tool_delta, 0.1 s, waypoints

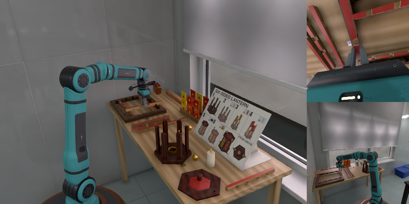R -111 745 1675, -2 100 -1, -41 0 91, 13. Base. Camera 833, -3 40 92, 100 6 0

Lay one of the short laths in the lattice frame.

R503589502499497500487 B500500500
